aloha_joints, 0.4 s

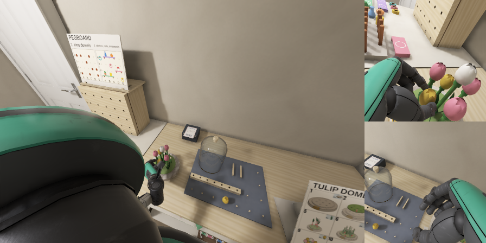R joints 54 65 -34 118 -87 74 -151, 420 -161 480, -18 38 -91, 91 42 -1, 30, tips 15 24 125, 21 69 126, 4 70 125, -12 70 122, -28 72 109. L joints -42 12 1 115 120 62 -15, 271 419 118, 78 29 -55, 34 -94 -1, 10, tips 16 -30 124, 16 -65 125, 7 -45 63, -10 -42 56, -22 -42 51. Torso joints 424. Base. Head 42 38. Camera 66 58 716, 58 53 -62, 67 -74 0
[-0.730, 0.205, 0.013, 2.007, 2.092, 1.079, -0.266, 0.10, 0.016, -0.030, 0.124, 0.016, -0.065, 0.125, 0.007, -0.045, 0.063, -0.010, -0.042, 0.056, -0.022, -0.042, 0.051, 0.937, 1.132, -0.588, 2.061, -1.514, 1.286, -2.631, 0.31, 0.015, 0.024, 0.125, 0.021, 0.069, 0.126, 0.004, 0.070, 0.125, -0.012, 0.070, 0.122, -0.028, 0.072, 0.109, 0.424, 0.000, 0.000, 0.000, 0.733, 0.665]

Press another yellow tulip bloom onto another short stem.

[-0.718, 0.200, 0.005, 1.952, 2.066, 1.060, -0.223, 0.00, 0.020, -0.060, 0.112, 0.021, -0.036, 0.113, 0.007, -0.045, 0.064, -0.010, -0.043, 0.056, -0.022, -0.042, 0.052, 0.942, 1.125, -0.592, 2.057, -1.519, 1.289, -2.628, 0.31, 0.015, 0.024, 0.125, 0.021, 0.069, 0.126, 0.004, 0.069, 0.125, -0.012, 0.070, 0.122, -0.028, 0.072, 0.109, 0.424, 0.000, 0.000, 0.000, 0.732, 0.665]
